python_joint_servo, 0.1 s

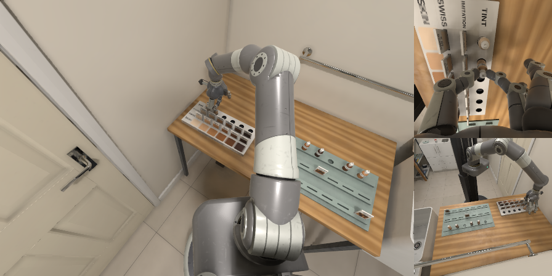R joints 13 61 29 73 -53 60 48, 748 33 99, 6 -6 -100, 78 -62 8, 10, tips 0 -18 175, 30 95 176, 0 15 177, -30 98 175. Torso joints 797. Base. Camera 10 151 893, 55 -5 -84, -9 -100 0
arm.servo_j([0.224, 1.064, 0.505, 1.276, -0.932, 1.055, 0.841])
arm.gripper.move(0.010)
arm.move_thumb(0.000, -0.018, 0.175)
arm.move_index(0.030, 0.095, 0.176)
arm.move_middle(0.000, 0.015, 0.177)
arm.move_ring(-0.030, 0.098, 0.175)
torso.move(0.797)
base.move(0.000, 0.000, 0.000)

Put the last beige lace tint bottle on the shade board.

arm.servo_j([0.221, 1.073, 0.501, 1.274, -0.933, 1.045, 0.846])
arm.gripper.move(0.000)
arm.move_thumb(0.000, -0.005, 0.170)
arm.move_index(0.030, 0.094, 0.176)
arm.move_middle(0.000, -0.004, 0.169)
arm.move_ring(-0.030, 0.098, 0.176)
